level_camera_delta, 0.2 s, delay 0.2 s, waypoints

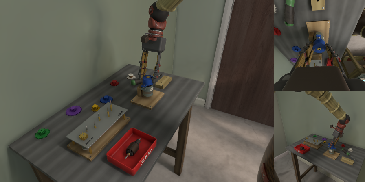R 38 431 771, -17 95 -27, 84 0 -54, 48. Camera 550, -2 55 84, 100 3 0

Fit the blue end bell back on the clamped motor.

R499501500500500500491
